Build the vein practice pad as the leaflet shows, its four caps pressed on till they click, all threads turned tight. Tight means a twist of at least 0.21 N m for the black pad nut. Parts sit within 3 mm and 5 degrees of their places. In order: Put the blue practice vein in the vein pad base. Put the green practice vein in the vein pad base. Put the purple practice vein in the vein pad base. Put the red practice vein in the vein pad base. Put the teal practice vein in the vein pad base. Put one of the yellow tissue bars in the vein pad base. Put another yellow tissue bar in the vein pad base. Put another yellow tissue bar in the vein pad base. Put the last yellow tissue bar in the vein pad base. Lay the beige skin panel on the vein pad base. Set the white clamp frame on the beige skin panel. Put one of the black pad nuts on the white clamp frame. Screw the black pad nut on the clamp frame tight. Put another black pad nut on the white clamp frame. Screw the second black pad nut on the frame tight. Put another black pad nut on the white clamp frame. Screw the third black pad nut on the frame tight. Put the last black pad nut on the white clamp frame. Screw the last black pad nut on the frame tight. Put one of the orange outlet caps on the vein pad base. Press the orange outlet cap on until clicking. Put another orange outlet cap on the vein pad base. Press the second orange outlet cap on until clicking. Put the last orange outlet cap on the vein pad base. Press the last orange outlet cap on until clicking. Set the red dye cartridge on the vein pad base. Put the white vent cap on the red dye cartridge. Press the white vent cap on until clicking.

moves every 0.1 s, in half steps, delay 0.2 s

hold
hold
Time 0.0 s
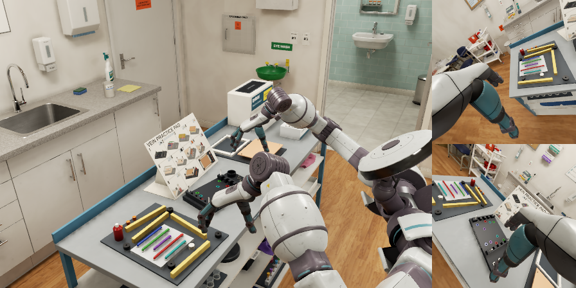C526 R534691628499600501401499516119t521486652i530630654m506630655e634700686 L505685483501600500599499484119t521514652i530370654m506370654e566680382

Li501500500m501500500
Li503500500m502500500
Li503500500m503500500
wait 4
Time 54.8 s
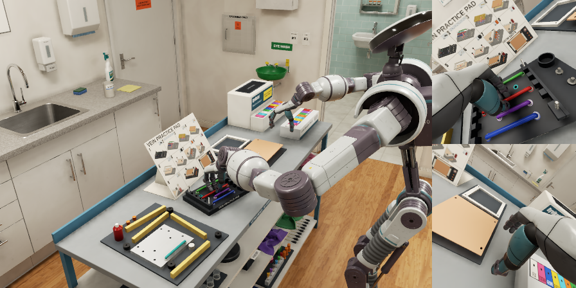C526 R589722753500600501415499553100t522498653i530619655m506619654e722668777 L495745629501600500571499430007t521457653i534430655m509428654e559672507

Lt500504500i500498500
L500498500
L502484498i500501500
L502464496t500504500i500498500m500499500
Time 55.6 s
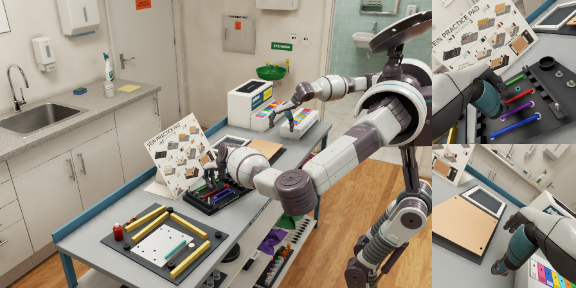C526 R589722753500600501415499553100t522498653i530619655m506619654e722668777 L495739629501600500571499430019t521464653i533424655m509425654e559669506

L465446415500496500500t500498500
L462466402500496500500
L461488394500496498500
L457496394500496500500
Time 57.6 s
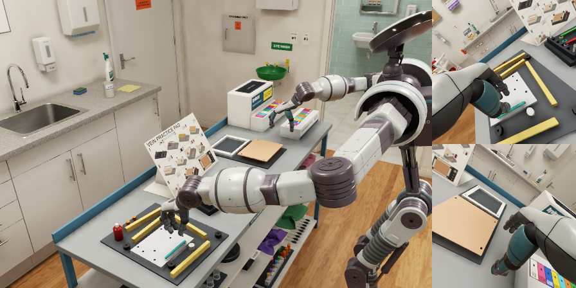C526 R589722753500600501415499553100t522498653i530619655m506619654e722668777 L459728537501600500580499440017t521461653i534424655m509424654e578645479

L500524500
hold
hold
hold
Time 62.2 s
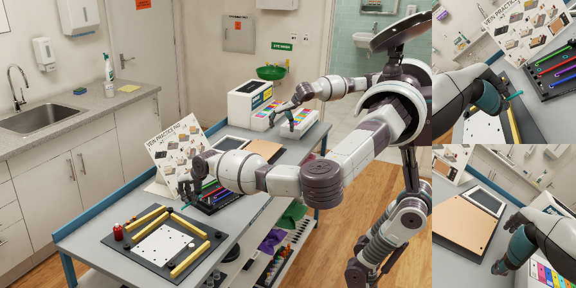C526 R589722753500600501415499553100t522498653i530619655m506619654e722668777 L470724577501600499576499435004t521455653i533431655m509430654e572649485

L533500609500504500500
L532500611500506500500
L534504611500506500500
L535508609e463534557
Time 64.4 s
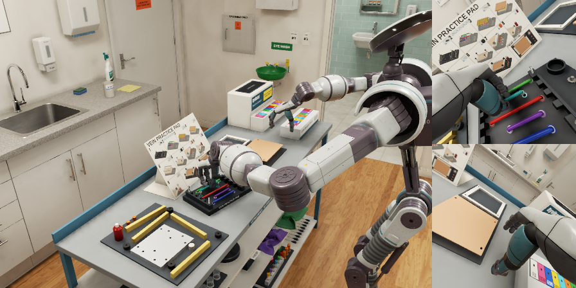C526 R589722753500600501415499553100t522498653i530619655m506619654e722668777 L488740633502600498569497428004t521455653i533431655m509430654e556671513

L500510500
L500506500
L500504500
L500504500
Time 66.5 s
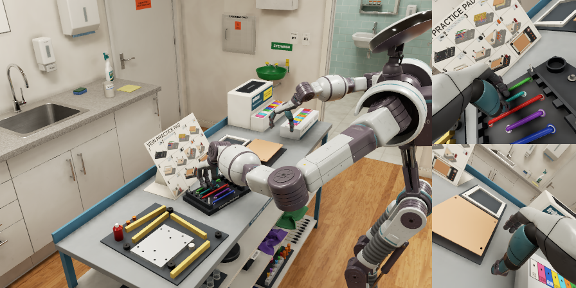C526 R589722753500600501415499553100t522498653i530619655m506619654e722668777 L487741633504600496569494428012t521459653i534426655m509426654e555672515

L463434469505498507500t500506500
L438442452505498507500e504468474
L419462441505498507500e504472478
L411480436506498505500
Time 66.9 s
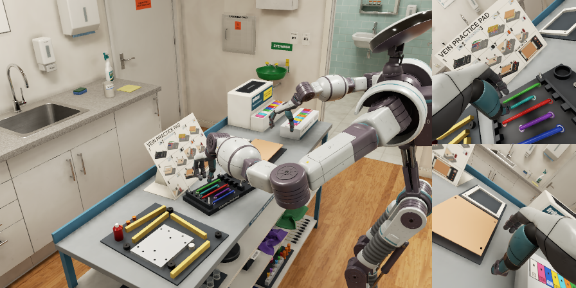C526 R589722753500600501415499553100t522498653i530619655m506619654e722668777 L482728629501600499570499429025t521465653i534419655m509419654e555667511

L409492434507498507500
L408498432507498507500
L410500430505498507500
L410500432505498507500
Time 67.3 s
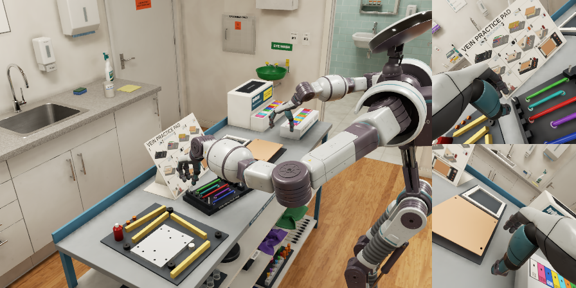C526 R589722753500600501415499553100t522498653i530619655m506619654e722668777 L465724616497600503571504430026t521465653i534419655m509419654e556663508

L410502432505498508500
L408502432505498508500e491502515
L410504432505498508500
L409508434505498508500
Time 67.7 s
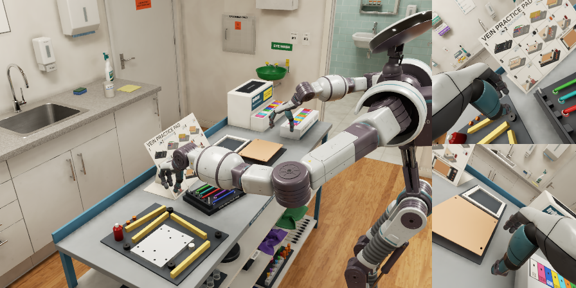C526 R589722753500600501415499553100t522498653i530619655m506619654e722668777 L446724603493599508571510430026t521465653i534419655m509419654e556664509

L415524436505498507500
L421540443505498507500
L440556455505498507500
L462568471503498506500
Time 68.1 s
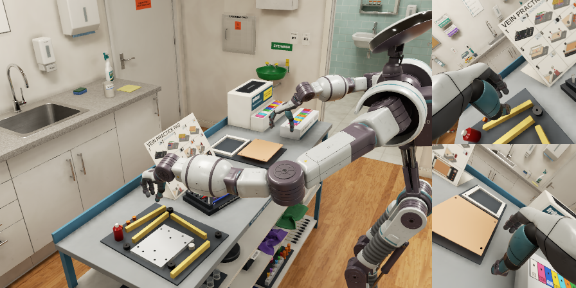C526 R589722753500600501415499553100t522498653i530619655m506619654e722668777 L428726590489599512571517432026t521465653i534419655m509419654e553667515

L483562486501498506500
L494548495
L500526500
L502510500500498502500
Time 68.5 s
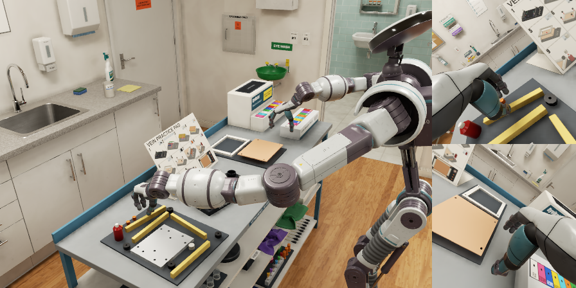C526 R589722753500600501415499553100t522498653i530619655m506619654e722668777 L420739585485598515571521433026t521465653i534419655m509419654e551674523

L502502500
hold
hold
hold
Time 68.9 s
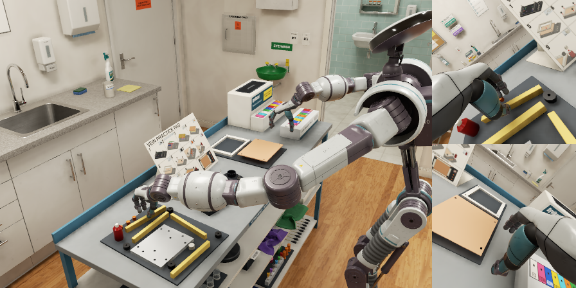C526 R589722753500600501415499553100t522498653i530619655m506619654e722668777 L421741584484598515571522433026t521465653i534419655m509419654e552676523

L500510500
L500518498502502500500
L500522498e499504508
L500518498
L500514500
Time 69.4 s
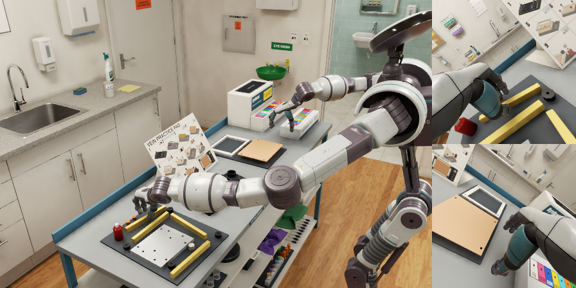C526 R589722753500600501415499553100t522498653i530619655m506619654e722668777 L421743585484598515571522433026t521465653i534419655m509419654e552677524

L502518500
hold
hold
hold
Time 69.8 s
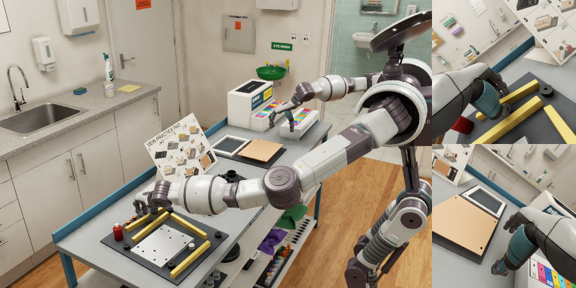C526 R589722753500600501415499553100t522498653i530619655m506619654e722668777 L421746584484597516571522433026t521465653i534419655m509419654e552678525

L500500500t500497500i500504500m500503500
Lt500495500i500505500m500505500
Li500506500
Lt500496500i500506500m500505500
Lt500497500i500506500m500505500
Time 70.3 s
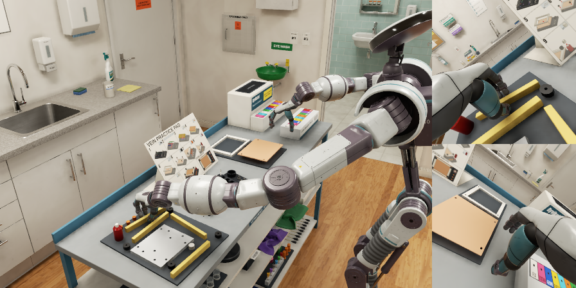C526 R589722753500600501415499553100t522498653i530619655m506619654e722668777 L421746584484597516571522433023t521464653i534421655m509420654e552678525

Lt500497500i500506500m500505500
Lt501500500i500502499m500501500
Lt501495499i499503499m500501499
Lt501490497i499504498m500503498
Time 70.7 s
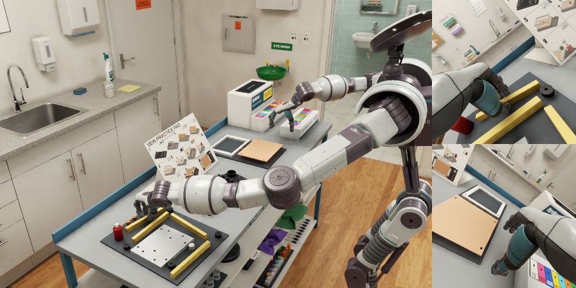C526 R589722753500600501415499553100t522498653i530619655m506619654e722668777 L421746584484597516571522433013t521460653i534427655m509427655e552678525

Lt501488496i499506498m500504498
hold
Lt501489497i499507498m499505498
hold
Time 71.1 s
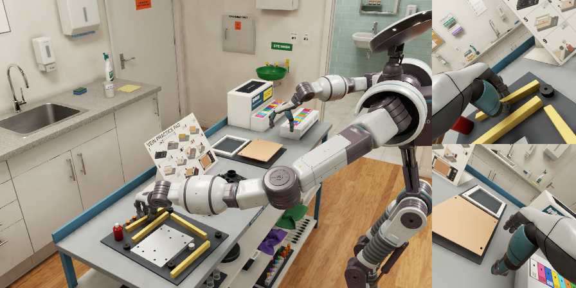C526 R589722753500600501415499553100t522498653i530619655m506619654e722668777 L421746584484597516571522433011t521459653i534428655m509427654e552678525

hold
L500484500
L500466500
L502440502502500500500
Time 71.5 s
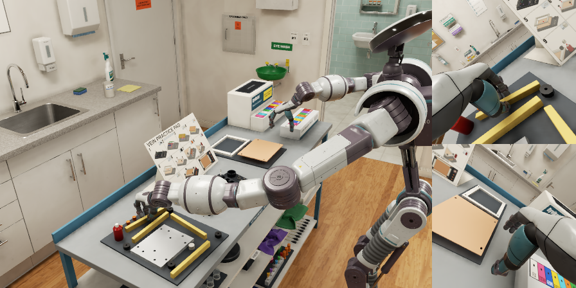C526 R589722753500600501415499553100t522498653i530619655m506619654e722668777 L421746584484597516571522433011t521459653i534429655m509427654e552678525

L510426505504500502500
L526416518506500505500
L545418532508502505500
L566434548508502505500e528466432
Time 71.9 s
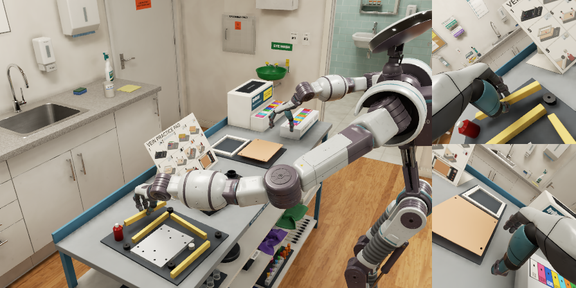C526 R589722753500600501415499553100t522498653i530619655m506619654e722668777 L421736585483597517571524433011t521459653i534429655m509427654e552674521

L581456559508502505500e530466434
L592480568508502505500
L594494571508504503500
L594500573508504503500
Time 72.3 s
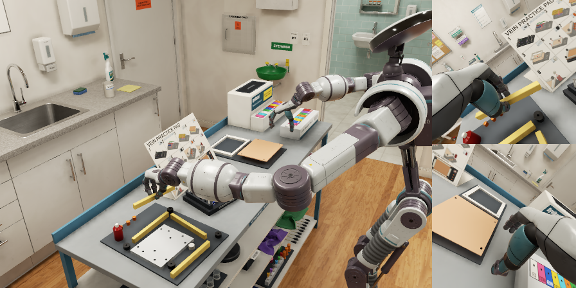C526 R589722753500600501415499553100t522498653i530619655m506619654e722668777 L431724592480596520570528434011t521459653i534429655m509427654e558667508

L594500573508502503500
L596502573508502503500
L594500571508502503500
L594500571508502505500
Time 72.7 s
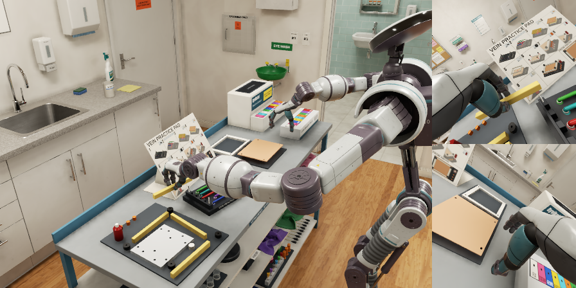C526 R589722753500600501415499553100t522498653i530619655m506619654e722668777 L452722608477594525568534435011t521459653i534429655m509427654e563665499

L594504571508502505500
L594510569508502503500e514530495
L591516566508502503500
L575528557508502505500
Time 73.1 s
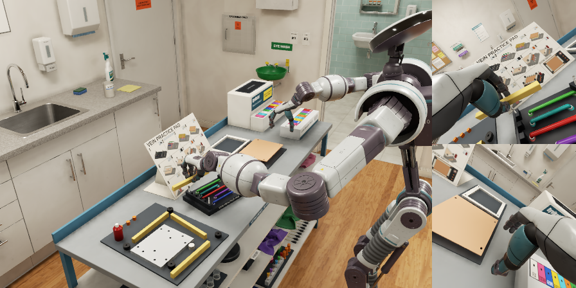C526 R589722753500600501415499553100t522498653i530619655m506619654e722668777 L471722622474592530566539436011t521459653i534429655m509427654e567668496

L558540543508502505500
L534548525506502503500
L515546509
L502528502
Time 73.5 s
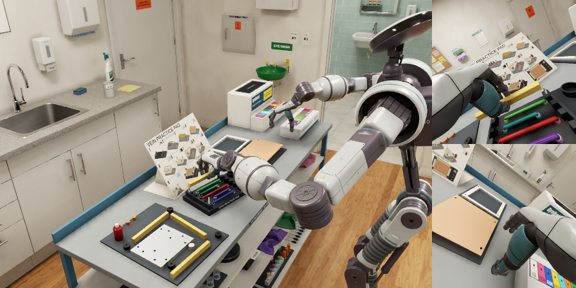C526 R589722753500600501415499553100t522498653i530619655m506619654e722668777 L485726633472590534564544437011t521459653i534429655m509427654e570678497

L500512500
hold
hold
hold
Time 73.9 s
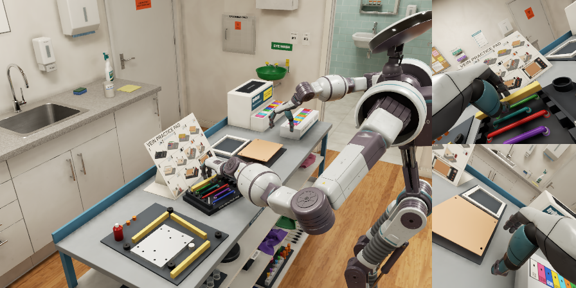C526 R589722753500600501415499553100t522498653i530619655m506619654e722668777 L488733636472589536564546438011t521459653i534429655m509427654e572682498

hold
L498504502502498498500
L495508506502494496500
L497514506
L498518504
L498516498498500502500
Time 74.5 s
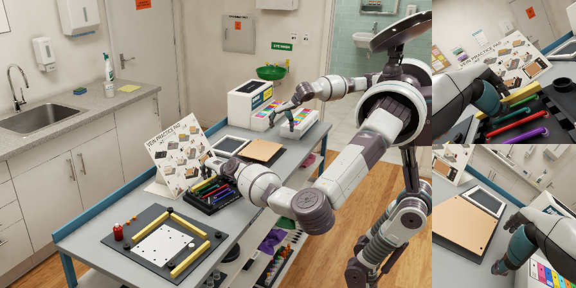C526 R589722753500600501415499553100t522498653i530619655m506619654e722668777 L488734636472589536565545439011t521459653i534429655m509427654e572684499

L498512498496500504500
L500506498493500505500
L504506500493500505500
L504502502490500497500
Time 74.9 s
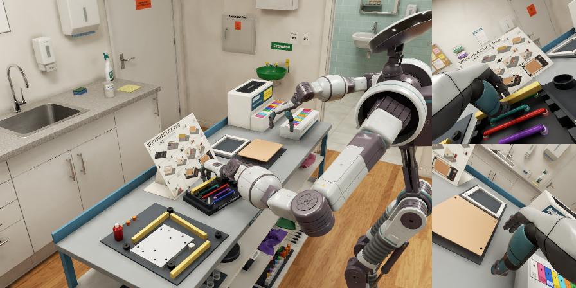C526 R589722753500600501415499553100t522498653i530619655m506619654e722668777 L487737636471589535565545439011t521459653i534429655m509427654e572686500

L502502502485500489500
L496504504481500482500
L493506507480500480500
L493508507483500482500
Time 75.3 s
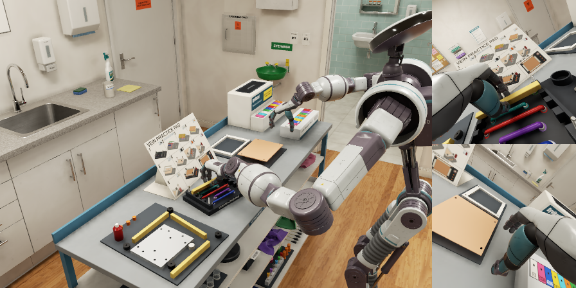C526 R589722753500600501415499553100t522498653i530619655m506619654e722668777 L488738636472592529566540436011t521459653i534429655m509428654e570684501

L495508506489500489500
L498506502
L498502500
hold
